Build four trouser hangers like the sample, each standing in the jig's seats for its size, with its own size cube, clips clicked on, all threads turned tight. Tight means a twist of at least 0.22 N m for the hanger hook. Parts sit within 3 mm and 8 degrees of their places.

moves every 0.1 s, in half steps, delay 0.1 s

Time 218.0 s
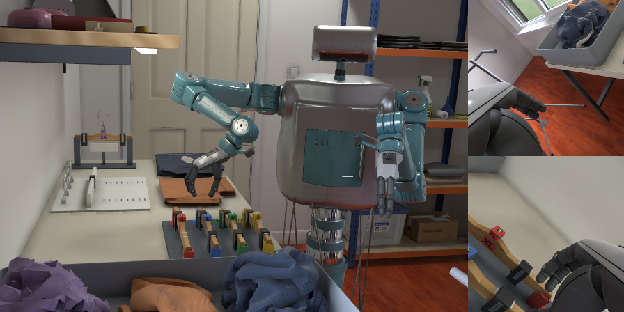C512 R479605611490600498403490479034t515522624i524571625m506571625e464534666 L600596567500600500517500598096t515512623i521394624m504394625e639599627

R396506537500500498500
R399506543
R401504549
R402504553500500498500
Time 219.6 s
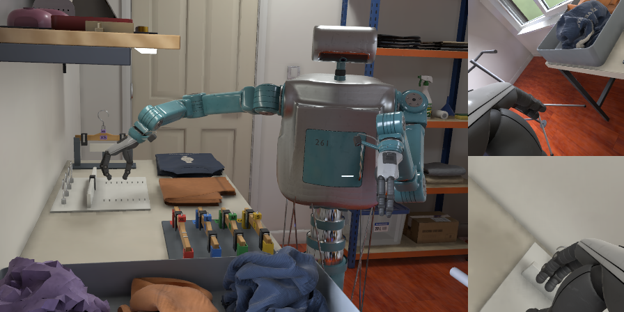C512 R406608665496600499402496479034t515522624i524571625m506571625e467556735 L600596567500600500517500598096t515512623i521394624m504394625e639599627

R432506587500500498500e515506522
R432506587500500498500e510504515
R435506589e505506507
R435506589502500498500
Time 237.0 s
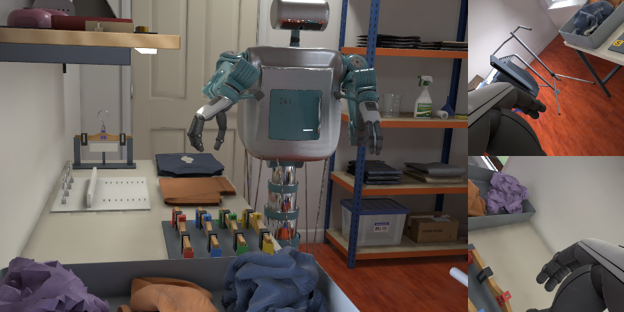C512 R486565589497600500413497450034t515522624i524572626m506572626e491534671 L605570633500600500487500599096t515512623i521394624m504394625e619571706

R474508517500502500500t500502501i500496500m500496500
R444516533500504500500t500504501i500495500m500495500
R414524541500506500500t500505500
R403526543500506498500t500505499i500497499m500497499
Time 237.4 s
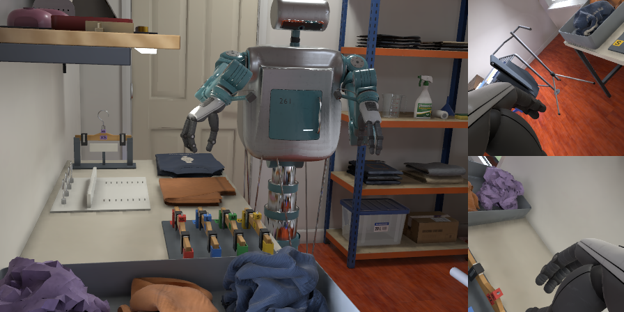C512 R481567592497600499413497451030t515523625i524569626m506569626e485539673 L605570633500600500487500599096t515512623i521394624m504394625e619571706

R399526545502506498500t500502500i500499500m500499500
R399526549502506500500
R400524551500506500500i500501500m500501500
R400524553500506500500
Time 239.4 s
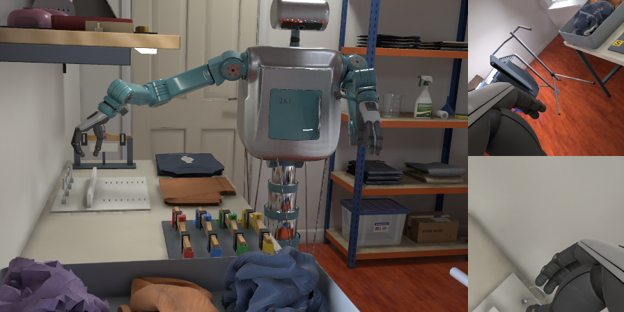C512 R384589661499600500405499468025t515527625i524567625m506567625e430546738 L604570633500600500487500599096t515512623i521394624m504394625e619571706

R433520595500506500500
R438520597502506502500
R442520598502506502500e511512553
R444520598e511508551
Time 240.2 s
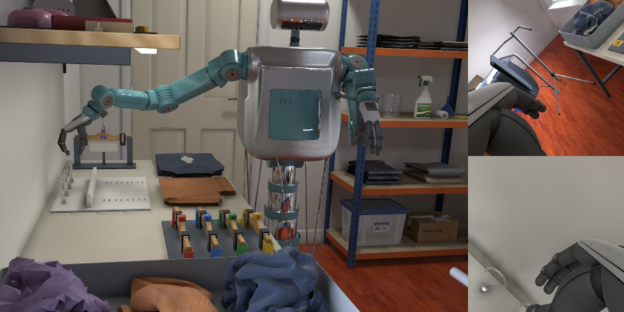C512 R360597703500600500403500475025t515527625i524567625m506567625e435554760 L604570633500600500487500599096t515512623i521394624m504394625e619571706

R461528604502508500500
R466532601502508500500
R472536580500506500500
R475536554
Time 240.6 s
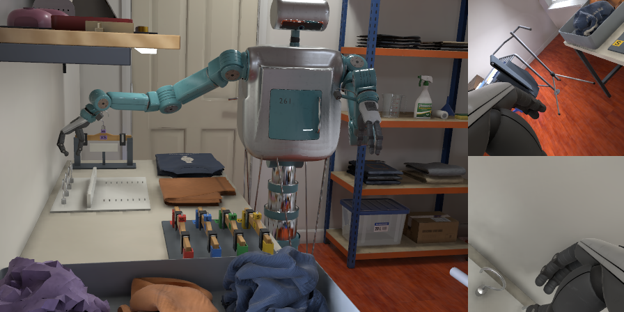C512 R352603724500600500402501479025t515527625i524567625m506567625e437555767 L604570633500600500487500599096t515512623i521394624m504394625e619571706

R485524526
hold
hold
R500500500
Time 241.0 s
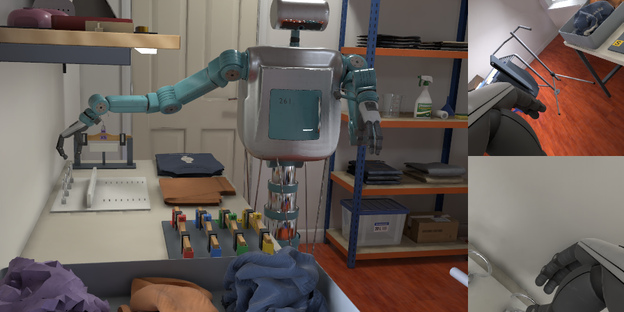C512 R350607729500600500402500480025t515527625i524567625m506567625e438555767 L604570633500600500487500599096t515512623i521394624m504394625e619571706

hold
hold
R500530500500504500500
R498562502500510500500
R498580502
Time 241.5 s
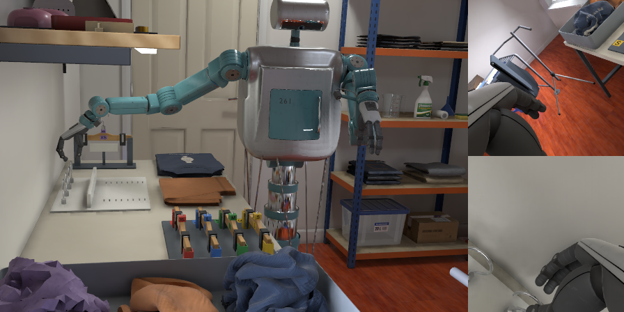C512 R350612729500600500402500482025t515527625i524567625m506567625e438556767 L605570633500600500487500599096t515512623i521394624m504394625e619571706

R500580500
R500572500500500502500
R500558500
R500534500
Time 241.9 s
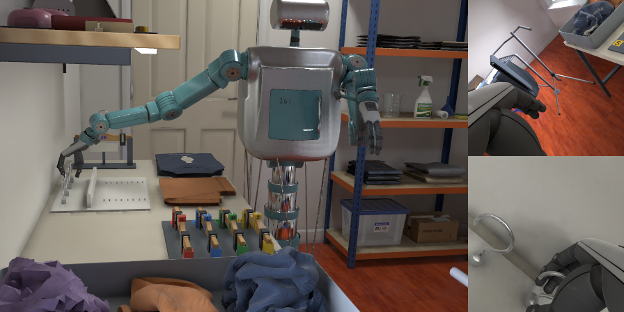C512 R350627729500600500401500484025t515527625i524567625m506567625e439560760 L604570633500600500487500599096t515512623i521394624m504394625e619571706

hold
hold
Rt500504499i500498500m500497500
Rt500507499i500496500m500495500
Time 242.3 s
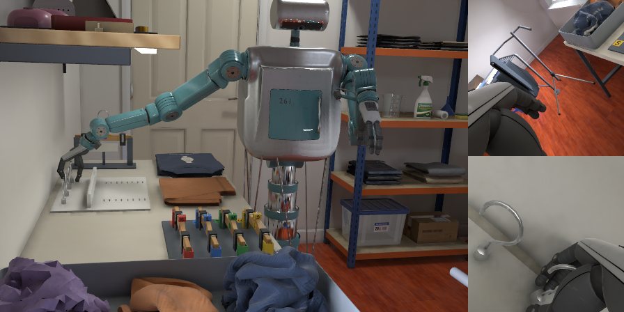C512 R350630729500600500401500484025t515527625i524567625m506567625e439561757 L604570633500600500487500599096t515512623i521394624m504394625e619571706

Rt500506500
Ri500496500m500495500
Rt500503500i500496500m500495500
Rt500505500i500496500m500495500
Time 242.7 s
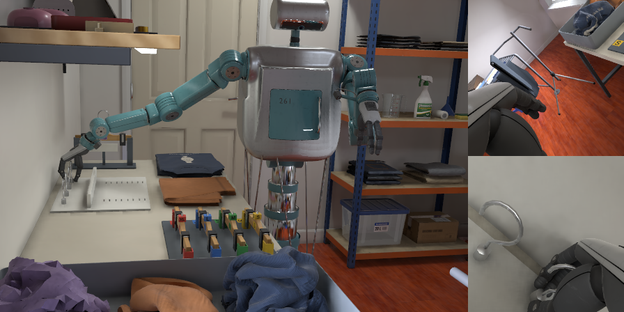C512 R350630729500600500401500484014t515533625i524562625m506561625e439561757 L604570633500600500487500599096t515512623i521394624m504394625e619571706

Ri500495500m500495500
Rt499500500i500495500m500499500
Rt500504499i500499500m500498499
Rt501509497i499498499m500497498
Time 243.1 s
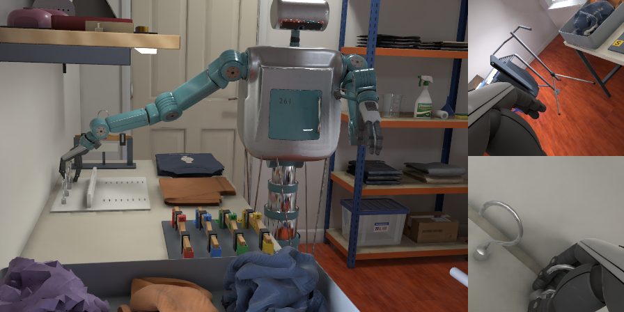C512 R350630729500600500401500484010t515534625i524559626m506558626e439561757 L605570633500600500487500599096t515512623i521394624m504394625e619571706

R500496500i499499499
R500470498t501507498
R503438494t501505499
R516418480
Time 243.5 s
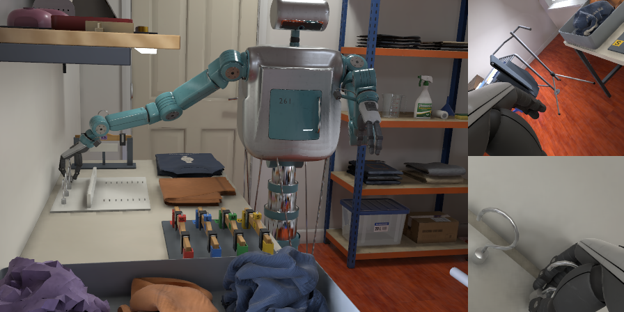C512 R350626729500600500401500484009t515535624i524560626m507559625e439561759 L604570633500600500487500599096t515512623i521394624m504394625e619571706

R528416466500498500500e503486542
R537438459500484500500t500507498i500497499
R545468454500470498500
R557488442500466498500t500508497i499496498
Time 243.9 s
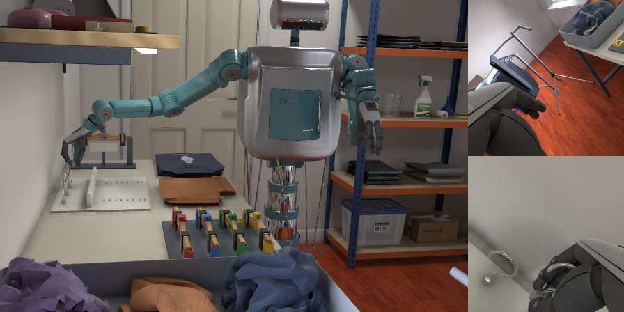C512 R356611722499600500403499477009t516535625i524560626m507558625e440558767 L605570633500600500487500599096t515512623i521394624m504394625e619571706

R567492423500466500500m500496498
R574494414500468500500
R571494410498470498500t501507498
R569494411498474498500
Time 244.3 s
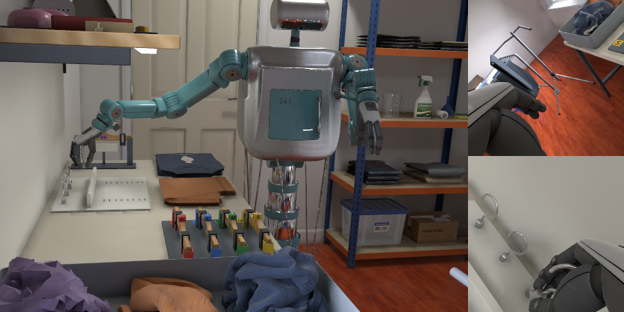C512 R370610706499600500411499455008t515535624i523560625m507558625e442560769 L605570633500600500487500599096t515512623i521394624m504394625e619571706

R569494409500476498500
R569494407500476500500
R569494409498478500500e488500469
R569496411498480500500
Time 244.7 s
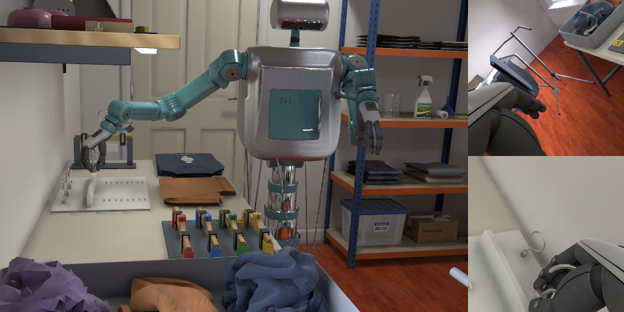C512 R384609687499600500420499440009t515535624i523560625m507558625e442562765 L604570633500600500487500599096t515512623i521394624m504394625e619571706

R572494412500480498500
R572494412500482498500
R574496414500482500500
R576496416498484500500
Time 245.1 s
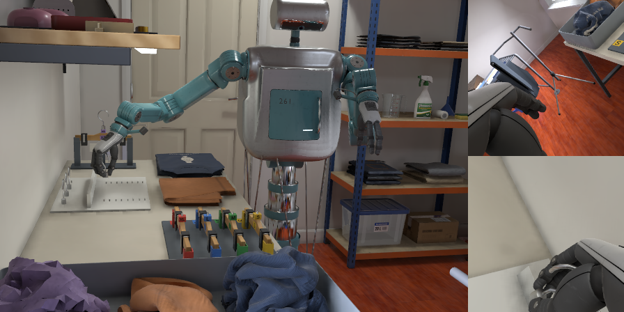C512 R399608668499600500429499430009t516535624i523560625m507558625e439562756 L604570633500600500487500599096t515512623i521394624m504394625e619571706

R579496419498484498500
R580496419500484498500
R583496423500484500500
R585496427498484500500
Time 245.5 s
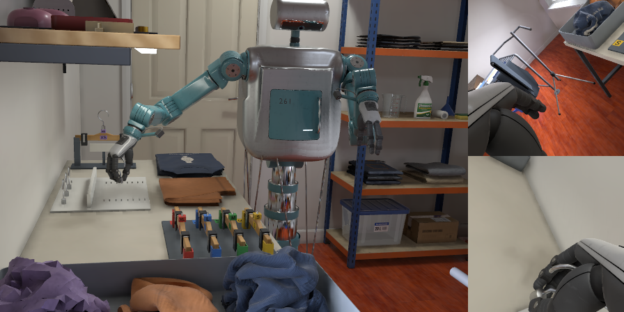C512 R415607651499600500437499422009t516535624i523560625m507558625e439563745 L604570633500600500487500599096t515512623i521394624m504394625e619571706

R590496430498484500500
R592496432500486498500
R592496434500486498500
R595498436500484500500
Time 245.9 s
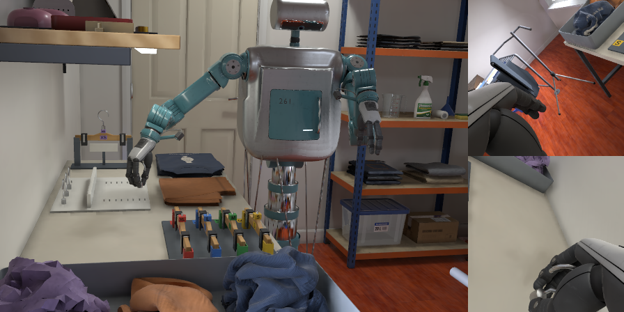C512 R434606636500600499446499416009t516535624i523560625m507558625e442566732 L604570633500600500487500599096t515512623i521394624m504394625e619571706

R597496439500484500500
R600496443498482498500
R600496447498482498500
R600496449500482500500
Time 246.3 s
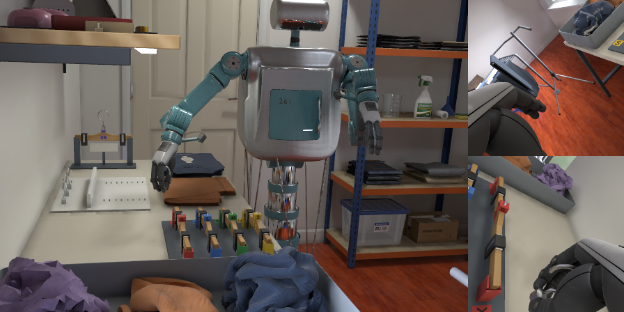C512 R454606624500600499457499410009t516535624i523560625m507558625e450569719 L604570633500600500487500599096t515512623i521394624m504394625e619571706

R603496451500482500500
R605496450500480500500
R605496452498478500500
R603494455498476500500
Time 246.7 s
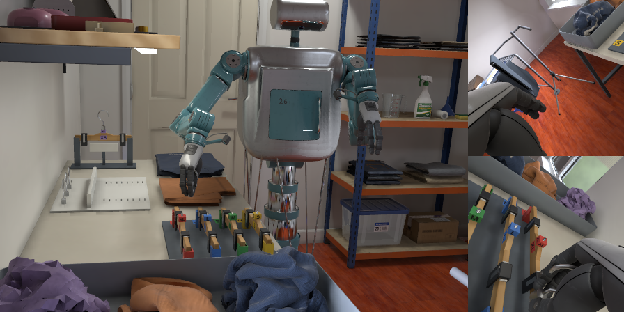C512 R476605613499600499470499405009t516535624i523560625m507558625e460571707 L604570633500600500487500599096t515512623i521394624m504394625e619571706

R603494455500476500500
R603494453500474498500
R603494453498472498500
R601494453498470500500
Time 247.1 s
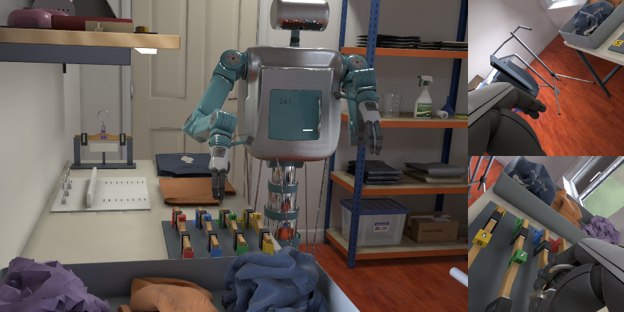C512 R497604603500600499487499401009t516535624i523560625m507558625e473570696 L604570633500600500487500599096t515512623i521394624m504394625e619571706

R595492456500468500500
R577494468500468500500
R558500481498472498500
R544514478498484498500
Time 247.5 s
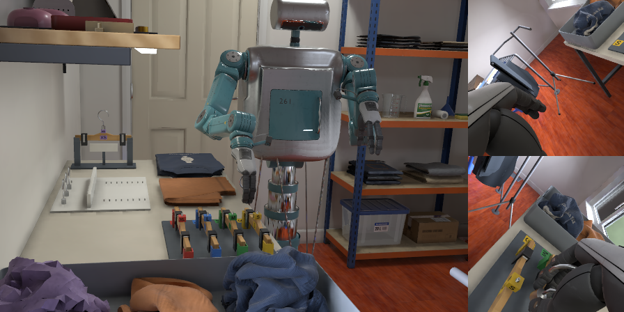C512 R515602595500600499510499401009t516535624i523560625m507558625e484565687 L605570633500600500487500599096t515512623i521394624m504394625e619571706

R537522473
R524516481
R509506493500500500500
hold
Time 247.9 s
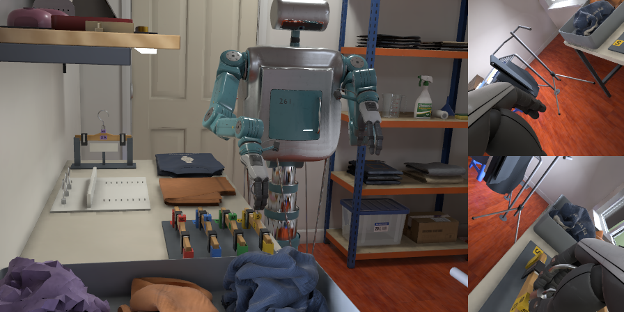C512 R522606591500600498515498401009t516535624i523560625m507558625e491562683 L605570633500600500487500599096t515512623i521394624m504394625e619571706

hold
Ri500497500m499497499
R500500500500500502500
R498500500502502504500
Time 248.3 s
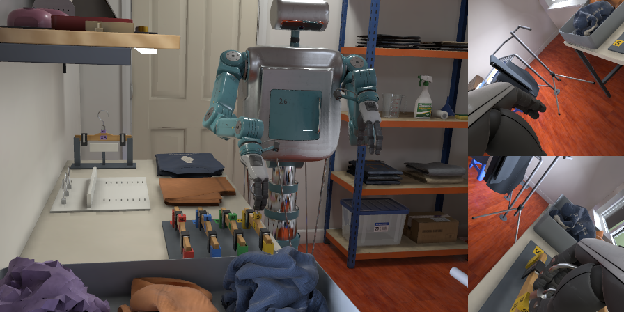C512 R522606591500600498515498401009t516535624i523560625m507558625e491562683 L604570633500600500487500599096t515512623i521394624m504394625e619571706

R498502500503502506500
R498506500502502504500
R500510502
R500508500
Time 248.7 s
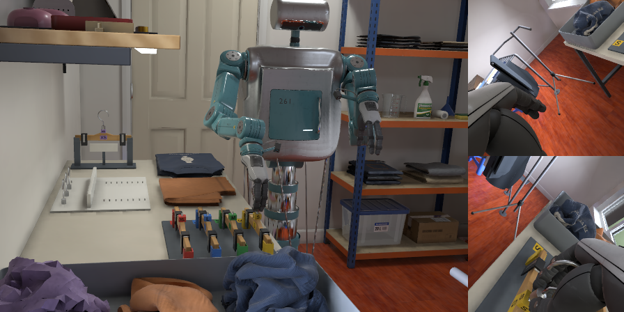C512 R521607591497600500513500401008t516536624i524560626m506558625e492561683 L605570633500600500487500599096t515512623i521394624m504394625e619571706

R500506500
hold
hold
hold
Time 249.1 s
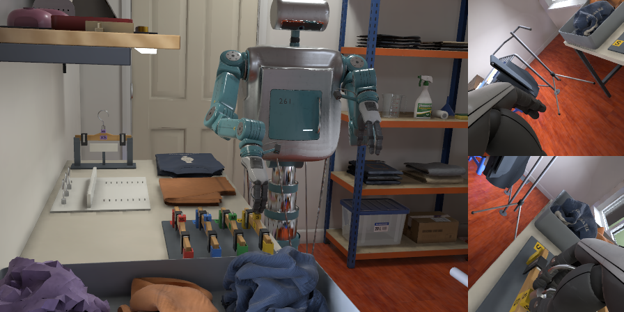C512 R521608591497600500514501401008t516536624i524560626m506558625e492561683 L604570633500600500487500599096t515512623i521394624m504394625e619571706

Rt500505498m500498499
Rt500502500i500499500m500499500
Rt500499500i500501500m500501500
Rt500499500i500502500m500502500
Rt500498500i500502500m500502500
Rt500498500i500503500m500503500
Rt500495500i500505500m500506500
Rt500492500i500507500m500509500
hold
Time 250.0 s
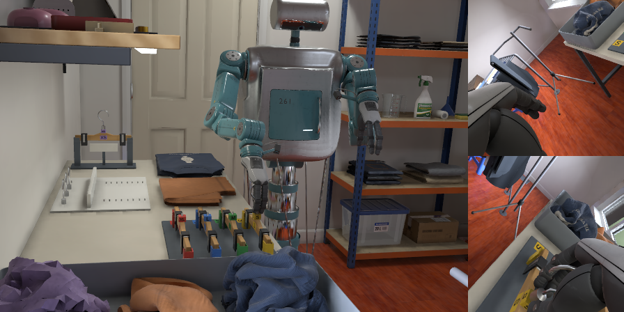C512 R521608591497600500514501401018t515531624i524565626m506563625e492561683 L604570633500600500487500599096t515512623i521394624m504394625e619571706

Rt500495500
hold
hold
R500496500
R500468500
